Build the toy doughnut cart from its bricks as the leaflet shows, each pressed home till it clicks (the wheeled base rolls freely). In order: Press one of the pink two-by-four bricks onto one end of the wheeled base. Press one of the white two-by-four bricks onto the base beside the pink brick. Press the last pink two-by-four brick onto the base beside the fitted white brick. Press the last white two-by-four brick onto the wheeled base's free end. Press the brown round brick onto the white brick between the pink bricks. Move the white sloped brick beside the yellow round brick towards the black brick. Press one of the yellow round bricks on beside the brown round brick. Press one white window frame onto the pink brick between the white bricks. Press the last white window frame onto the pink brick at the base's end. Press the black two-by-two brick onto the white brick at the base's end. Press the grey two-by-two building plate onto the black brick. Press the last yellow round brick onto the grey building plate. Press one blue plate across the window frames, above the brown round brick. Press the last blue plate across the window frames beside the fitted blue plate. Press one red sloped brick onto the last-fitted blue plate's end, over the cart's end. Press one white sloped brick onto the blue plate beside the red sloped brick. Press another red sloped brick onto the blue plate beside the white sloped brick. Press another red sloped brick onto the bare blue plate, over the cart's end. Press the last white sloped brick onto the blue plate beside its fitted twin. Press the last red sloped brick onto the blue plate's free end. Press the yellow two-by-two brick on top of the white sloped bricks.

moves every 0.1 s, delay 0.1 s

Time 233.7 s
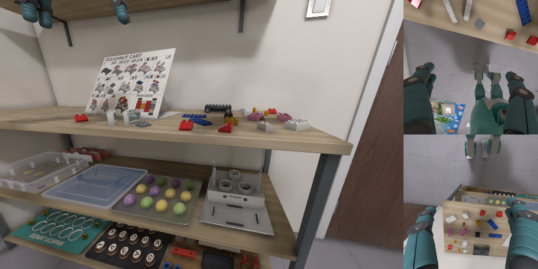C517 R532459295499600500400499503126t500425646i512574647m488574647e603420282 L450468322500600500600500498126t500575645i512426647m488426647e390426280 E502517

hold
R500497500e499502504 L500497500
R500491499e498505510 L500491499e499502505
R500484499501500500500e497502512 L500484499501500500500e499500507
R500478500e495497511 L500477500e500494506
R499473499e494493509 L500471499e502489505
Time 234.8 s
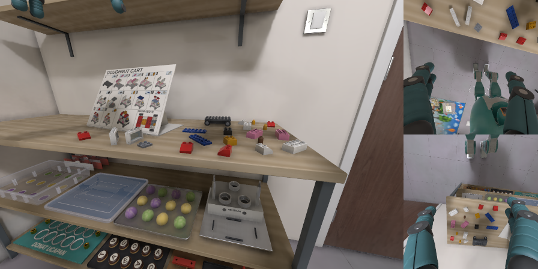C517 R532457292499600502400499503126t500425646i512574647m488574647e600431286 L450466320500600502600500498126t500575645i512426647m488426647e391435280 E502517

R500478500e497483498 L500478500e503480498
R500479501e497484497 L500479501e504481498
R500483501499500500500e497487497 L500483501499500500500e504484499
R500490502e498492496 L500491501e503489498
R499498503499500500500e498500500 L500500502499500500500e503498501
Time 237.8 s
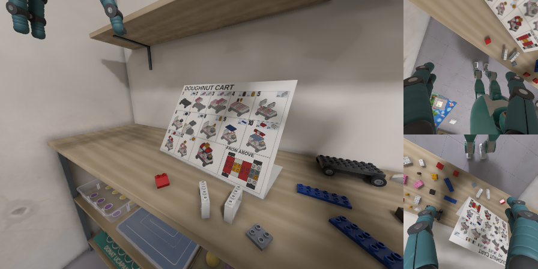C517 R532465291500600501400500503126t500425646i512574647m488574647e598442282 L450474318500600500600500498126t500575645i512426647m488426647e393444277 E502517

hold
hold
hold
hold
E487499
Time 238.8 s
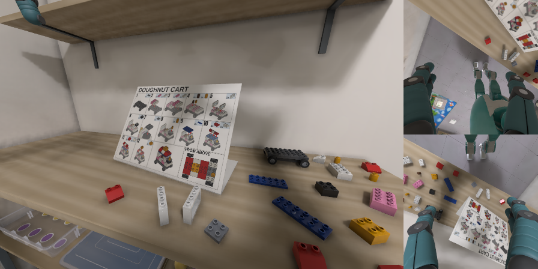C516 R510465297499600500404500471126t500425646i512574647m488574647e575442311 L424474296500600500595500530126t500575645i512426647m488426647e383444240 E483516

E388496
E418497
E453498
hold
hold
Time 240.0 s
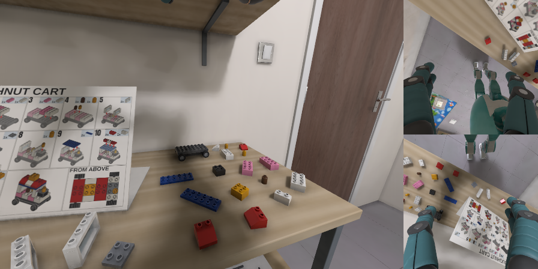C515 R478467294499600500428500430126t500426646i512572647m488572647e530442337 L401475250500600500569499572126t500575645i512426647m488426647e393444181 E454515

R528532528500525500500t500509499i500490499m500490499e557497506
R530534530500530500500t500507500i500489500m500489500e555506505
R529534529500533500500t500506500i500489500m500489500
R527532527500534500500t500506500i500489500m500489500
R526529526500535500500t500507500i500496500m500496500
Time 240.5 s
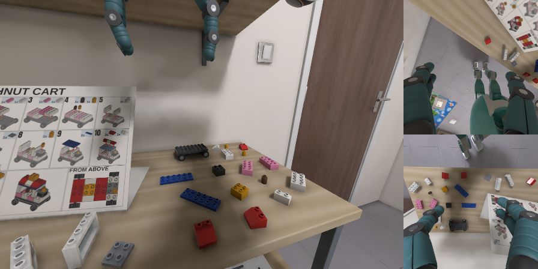C515 R492484308499600500404499472095t500442646i512554647m488554647e558442339 L401475250501600500569500572126t500575645i512426647m488426647e393444181 E454515

R525528525500534500500t500507500i500496500m500496500
R524528524500534500500i500500499m500500499
R523527523500534500500t500502500i500494500m500494500
R523526523500534500500i500498500m500498500
R523526523500534500500t500501499
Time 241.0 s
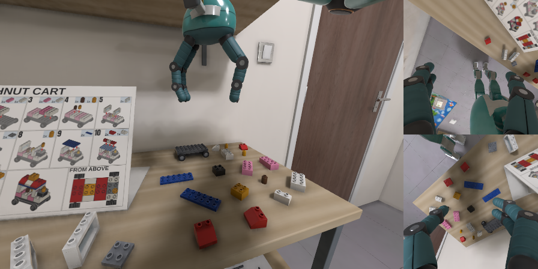C515 R506499322499600500407499537081t500450646i512547646m488547646e579447336 L401475250500600500569499572126t500575645i512426647m488426647e393444181 E454515

R523526523500534500500t500509500i500494500m500494500
R523527523501534500500t500503500i500501500m500501500
R523527524501534500500i500501500m500501500
R524528524500534500500
R525529525500535500500
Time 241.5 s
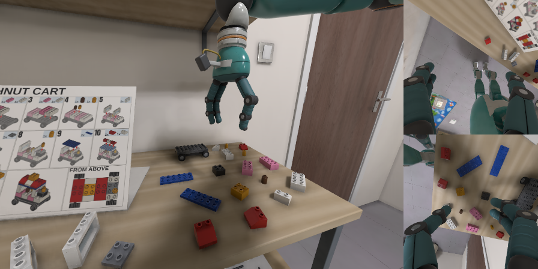C515 R518514335500600501448499586074t500454646i512545647m488545647e592448330 L401475250500600500569499572126t500575645i512426647m488426647e393444181 E454515

R526531527500534500500
R528533528500533500500
R529534529500531500500
R527534528500527500500
R521531521500521500500
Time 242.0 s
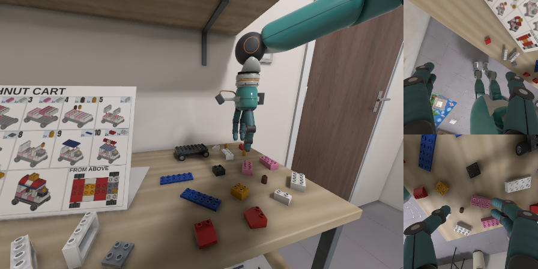C515 R533531350500600500509500600075t500453646i512545647m488545647e598448326 L401475250500600500569500572126t500575645i512426647m488426647e393444181 E454515

R513524512501513500500
R506513505501506499500
hold
R500500500500500500500
hold
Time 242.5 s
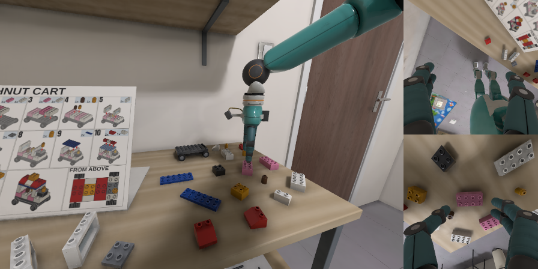C515 R540542357500600500531500595075t500453646i512545647m488545647e598450326 L401475250500600500569500572126t500575645i512426647m488426647e393444181 E454515

R500502500
R499509499
R498517498
R498521498
R499520499
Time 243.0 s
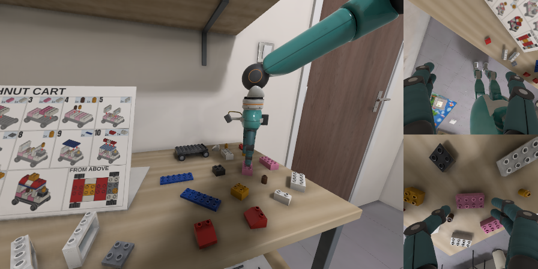C515 R539546356500600500531500595075t500453646i512545647m488545647e597451328 L401475250500600500569500572126t500575645i512426647m488426647e393444181 E454515

R500515499
R500509500
R500505500
hold
R500500500
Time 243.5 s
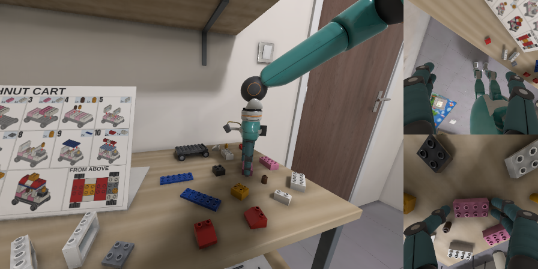C515 R539553356500600500531500595075t500453646i512545647m488545647e595454330 L401475250500600500569500572126t500575645i512426647m488426647e393444181 E454515

Rt500503500i500496500m500496500
Rt500504500i500495500m500495500
Rt500504500i500495500m500495500
Rt500504500i500495500m500495500
Rt500504500i500495500m500495500
Rt500504500i500495500m500495500
Rt500505500i500495500m500495500
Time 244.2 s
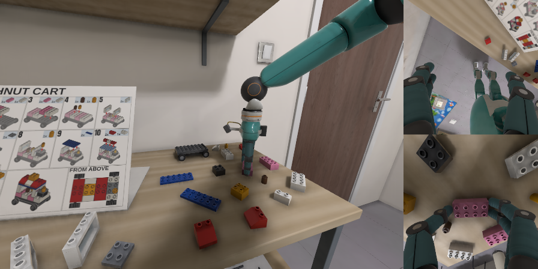C515 R539553356500600500531500595063t500458646i512539647m488539647e595454330 L401475250500600500569500572126t500575645i512426647m488426647e393444181 E454515

Rt500501500i500499500m500499500
Rt500509499i500494499m500494499
Rt500518497i500487498m500487498
Rt500525494i500482496m500482496
hold
Rt500524494i500480496m500480496
Rt500524494
hold
R500498500
R500488500
R496477502
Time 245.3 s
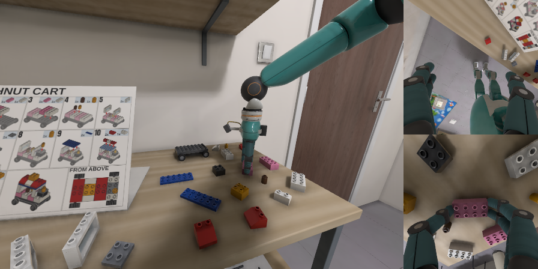C515 R539552356500600500531500595058t500462645i512536646m488536646e595454330 L401475250500600500569500572126t500575645i512426647m488426647e393444181 E454515

R481474509500497500500
R464478517500492500500
R452486522500487500500e466512523 Le500500501
R447491525500484500500
R445492526500481500500
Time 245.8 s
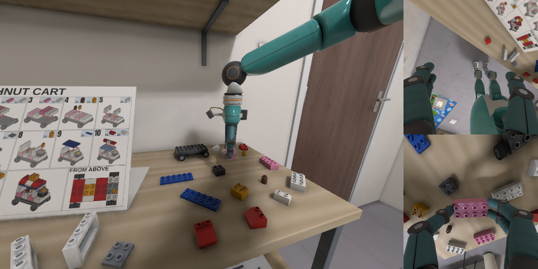C515 R522541364500600500517500598058t500462645i512536646m488536646e588456334 L401475250500600500569500572126t500575645i512426647m488426647e393445181 E454515

R447495524500480499500
R445494525500480500500
R446494525500481500500
R449494524501483500500e445510507
R452496522501486500500e446508502
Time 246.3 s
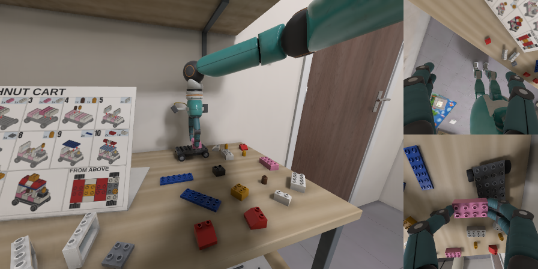C515 R493538377501600499481501598058t500462645i512536646m488536646e560465344 L401475250500600500569500572126t500575645i512426647m488426647e393445181 E454515

R464502517501490500500
R476506511501494500500
R489506506501497500500
hold
hold
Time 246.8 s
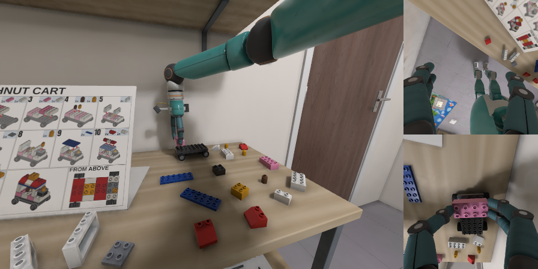C515 R478538384501600500467501595058t500462645i512536646m488536646e539469344 L401474250500600500569500572126t500575645i512426647m488426647e393444181 E454515

hold
R501505500500500501500
R501510500501501502500
R501511499
R500509499
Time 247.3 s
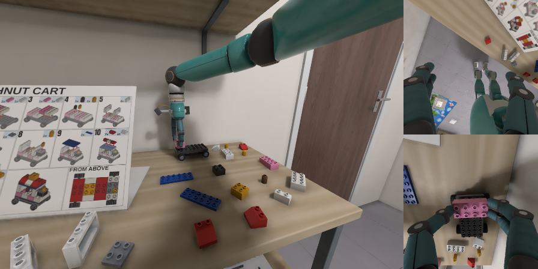C515 R479541384500600501468499595058t500462645i512536646m488536646e540470344 L401474250500600500569500572126t500575645i512426647m488426647e393444181 E454515

R500506500
R500504500
hold
hold
hold
R500503500
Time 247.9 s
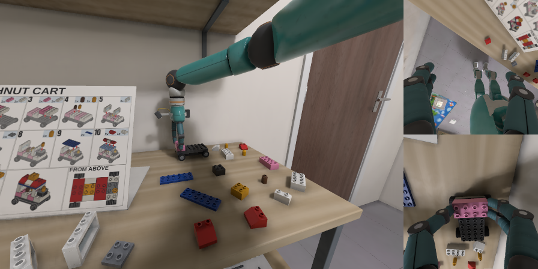C515 R478544384500600501468499595058t500462645i512536646m488536646e540472344 L401474250500600500569500572126t500575645i512426647m488426647e393444181 E454515

R500505500
R500507500
R501509500
R501511500
R501513501
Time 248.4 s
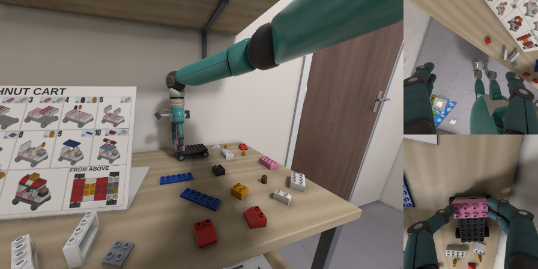C515 R478544384499600501468499595058t500462645i512536646m488536646e540472344 L401474250500600500569499572126t500575645i512426647m488426647e393445182 E454515

R501513500
hold
hold
hold
R503512501498500500500
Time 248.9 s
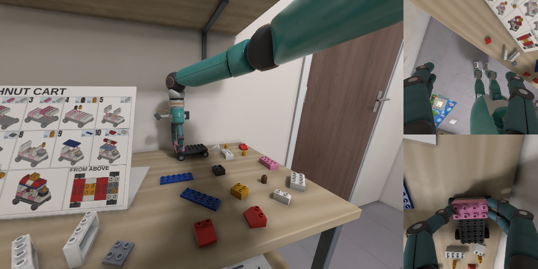C515 R478545384499600501468498595058t500461645i512536646m488536646e540473344 L401475250500600500569499572126t500575645i512426647m488426647e393445182 E454515

R503514501497500501500
R502513500497500501500
hold
R502512500
hold
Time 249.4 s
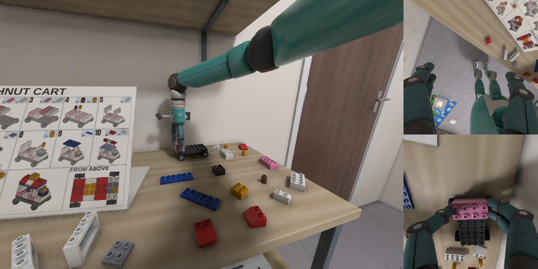C515 R478545384496600498468500595058t500461645i512536646m488536646e540474344 L401475250500600500569499572126t500575645i512426647m488426647e393445182 E454515

hold
R503513500499500500500
R503514500499500501500
R503514500499500501500
hold
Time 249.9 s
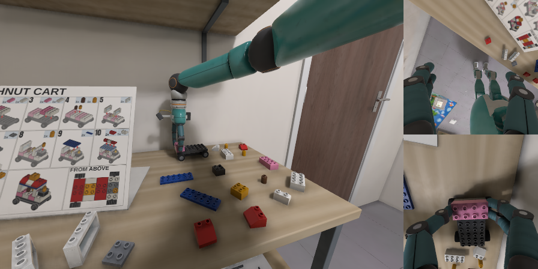C515 R478546384495600498468500595058t500461645i512536646m488536646e541474344 L401474250500600500569499572126t500575645i512426647m488426647e393445182 E454515

R502513500
hold
hold
hold
R502507500
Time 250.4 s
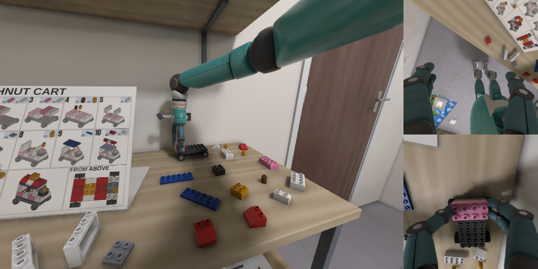C515 R478546384494600498468500595058t500461645i512536646m488536646e541474344 L401474250500600500569499572126t500575645i512426647m488426647e393445182 E454515

R502503500t500519497i500486498m500486498
R502503500t500506500i500495500m500495500
Rt500499500i500501500m500501500
R501503499t500498500i500502500m500502500
Rt500497500i500503500m500503500
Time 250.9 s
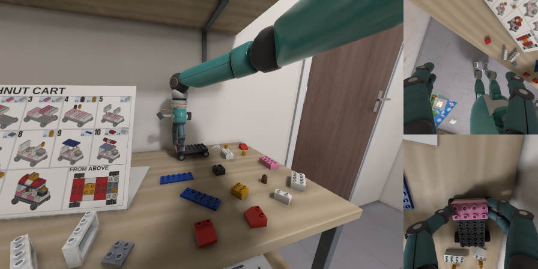C515 R478545384495600498468500595060t500460645i512537646m488537646e542474344 L401474250500600500569500572126t500575645i512426647m488426647e393444181 E454515

Rt500496500i500504500m500503500
Rt500496500i500506500m500506500
Rt500498500
hold
hold
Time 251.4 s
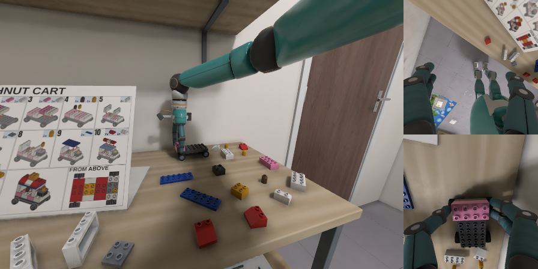C515 R478546384495600497468501595071t500455645i512543646m488543646e542474344 L401474250500600500569500572126t500575645i512426647m488426647e393444181 E454515

R500499500
R500488500
R500478501t500505500i500495500m500495500
R500483500t500513500i500488500m500488500
R500495499500499499500i500488500m500488500
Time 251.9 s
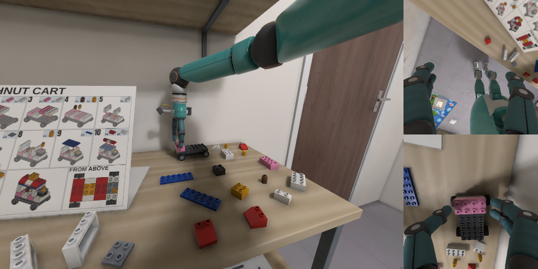C515 R478540384495600498468501595067t500457645i512542646m488542646e543472344 L401474250500600500569500572126t500575645i512426647m488426647e393444181 E454515

Rt500512500i500488500m500488500
R500501500501500499500t500511500i500489500m500488500
Rt500503500i500498500m500498500
R500500500t500510498i500493499m500493499
R500501500501500499500t500503500i500496500m500496500
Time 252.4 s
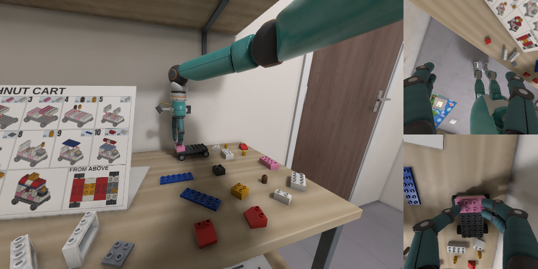C515 R479539384496600498468500595038t500473645i512528646m488527646e542471344 L401474250500600500569500572126t500575645i512426647m488426647e393444181 E454515

Rt500508498i500494499m500494499
R499500499t500499501i500499501m500499501
R499500499500500499500t500504500i500497500m500497500
Rt500510497i500492498m500492498
R500500500501500499500t500498501i500500501m500500501e499496499
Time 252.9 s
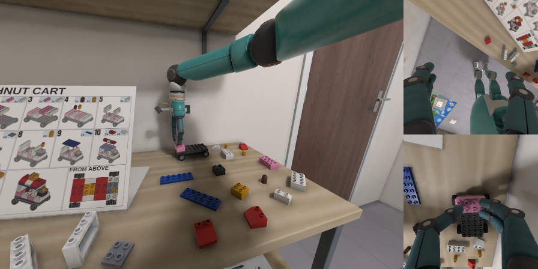C515 R478539383498600499468500595026t500479645i512522646m488522646e542470344 L401474250500600500569500572126t500575645i512426647m488426647e393444181 E454515

Ri500502501
hold
R500502499500500499500m500502500
hold
R500502500t500499500
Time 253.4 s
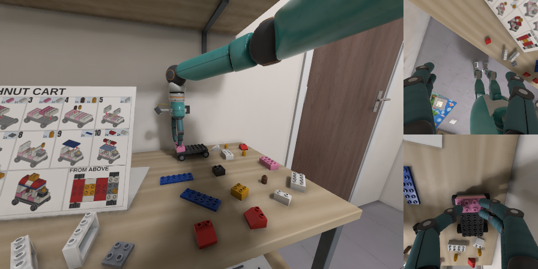C515 R478540383499600500468499595029t500477646i512522647m488522647e541470344 L401475250500600500569500572126t500575645i512426647m488426647e393445181 E454515

R500505500
R500508500
R501509500
R501512500m500501501
R502515500
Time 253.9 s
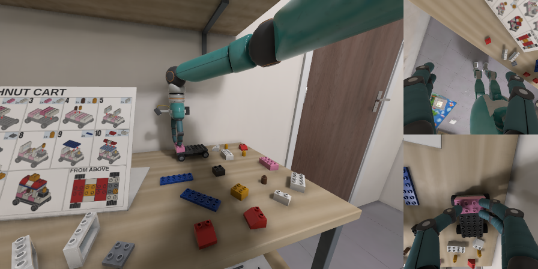C515 R478541384498600501468498595029t500476645i512522647m488522646e541471344 L401475250500600500569499572126t500575645i512426647m488426647e393445182 E454515

R502515500500500499500m500502501
Rm500502502
hold
Rt500501500i500499500m500500501
Rt500505499i500496499m500497499
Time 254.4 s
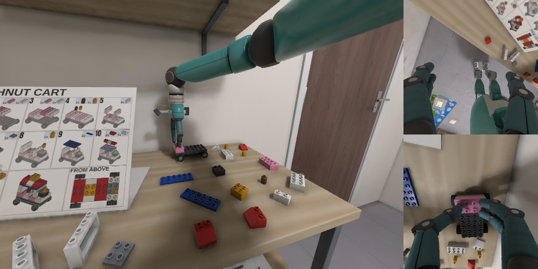C515 R477541384498600501468498595029t500476645i512523646m488522646e540471344 L401475250500600500569499572126t500575645i512426647m488426647e393445182 E454515

hold
R503511500t500506499i500496499m500496499
R503494502i500497500
R505476501t500502500i500499500m500501501
R518470492500503501500t500494501i500506501m500507502
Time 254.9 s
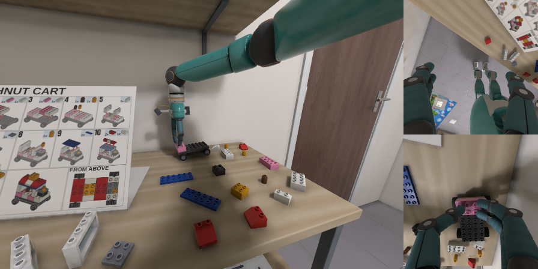C515 R479539383499600501468499595020t500481643i512518645m488518645e541470344 L401475251500600500569500572126t500575645i512426647m488426647e393444181 E454515

R535479481500506500500t500481503i500519502m500519503e545479500
R546493476500510500500t500473502i500526501m500526501e553482497
R550502475499512500500t500478501i500522500m500522500e555486493
R551506474499514500500e554488489
R552506473499516499500e552487485
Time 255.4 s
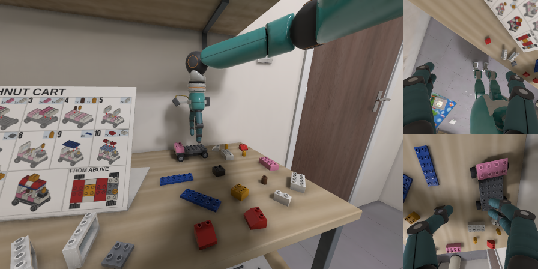C515 R500533373499600501483499599070t500456646i512543647m488543647e564461343 L401475250500600500569499572126t500575645i512426647m488426647e393444181 E454515

R551503473499518500500m500502500e548484482
R551505473499518500500
R551506473499518499500
R550505474499518499500
R551505473499518500500
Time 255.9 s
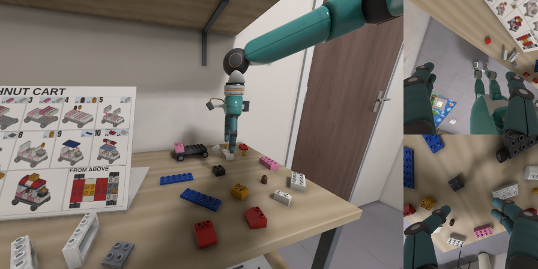C515 R528535358500600501517499598076t500453646i512546646m488546647e591453332 L401475250500600500569499572126t500575645i512426647m488426647e393445181 E454515

R552505473499518500500
R551504474499517500500
R550505474499515500500e527481462
R548505475499513499500e524483461
R544505477499511499500e518485464
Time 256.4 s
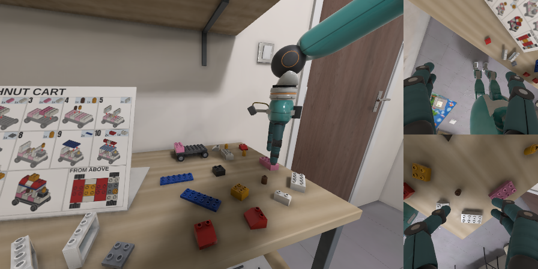C515 R556538343499600501547500588076t500453646i512546646m488546647e609442313 L401475250500600500569499572126t500575645i512426647m488426647e393445181 E454515

R534509482499508499500
R522511489500505500500
R510509495
hold
R500500500
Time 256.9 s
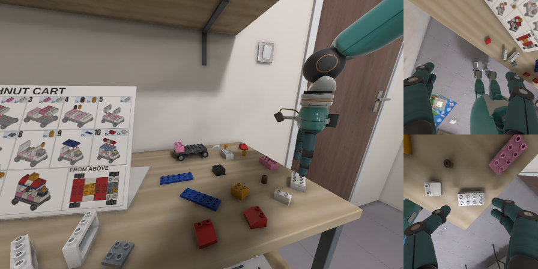C515 R569542337500600500556500583076t500453646i512546646m488546647e614436301 L401474250500600500569500572126t500575645i512426647m488426647e393444181 E454515

hold
R500502500
R500510500
R501519500
R501522500
R500520501500501500500
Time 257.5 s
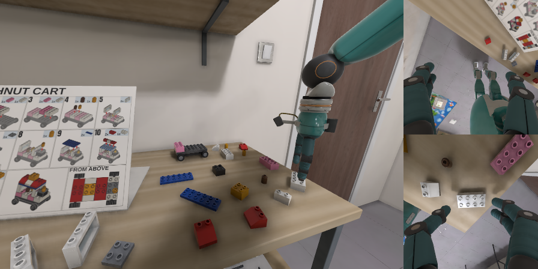C515 R569546337500600500556500583076t500453646i512546646m488546647e613437304 L401474250500600500569500572126t500575645i512426647m488426647e393444181 E454515

R500515500
R500510500
R500505500
hold
hold
